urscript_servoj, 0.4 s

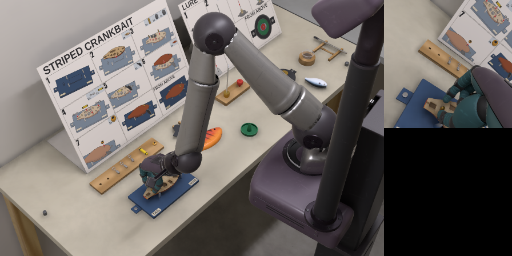R joints -21 49 19 123 57 -44 -22, 434 207 46, 5 3 -100, 99 -13 4, 5, tips 15 32 124, 16 61 126, 6 44 69, -10 41 61, -21 40 56. Torso joints 787. Base. Camera -303 1023 1408, 41 -57 -71, -80 -59 1
servoj([-0.3649, 0.8585, 0.3392, 2.1417, 0.9941, -0.7687, -0.3925])
rq_move(240)
set_thumb([0.015, 0.032, 0.124])
set_index([0.016, 0.061, 0.126])
set_middle([0.006, 0.044, 0.069])
set_ring([-0.010, 0.041, 0.061])
set_little([-0.021, 0.040, 0.056])
set_torso([0.787])
set_base([0.000, 0.000, 0.0000])

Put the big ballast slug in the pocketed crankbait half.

servoj([-0.3650, 0.8457, 0.3407, 2.1477, 1.0029, -0.7648, -0.3988])
rq_move(238)
set_index([0.015, 0.062, 0.126])
set_middle([0.006, 0.043, 0.074])
set_ring([-0.010, 0.040, 0.064])
set_little([-0.021, 0.039, 0.059])
